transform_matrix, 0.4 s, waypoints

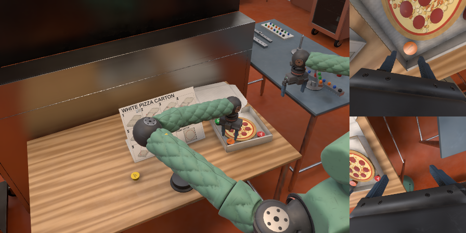R 829 -274 1020, 0 0 -100, 5 -100 0, 110. L 723 123 893, 0 0 -100, -67 -74 0, 58. Base. Camera -331 587 2023, 75 -12 -65, -22 -97 -6
right matrix: 0.999 0.048 -0.002 0.829 0.048 -0.999 0.003 -0.274 -0.002 -0.003 -1.000 1.020; gripper: 0.110
left matrix: 0.743 -0.670 0.001 0.723 -0.670 -0.743 0.004 0.123 -0.002 -0.004 -1.000 0.893; gripper: 0.058
base: 0.000 0.000 0.000

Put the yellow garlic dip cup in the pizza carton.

right matrix: 0.999 0.047 -0.003 0.829 0.047 -0.999 0.002 -0.272 -0.003 -0.003 -1.000 1.020
left matrix: 0.743 -0.669 -0.001 0.699 -0.669 -0.743 0.003 0.274 -0.003 -0.002 -1.000 0.904
base: 0.000 0.000 -0.001
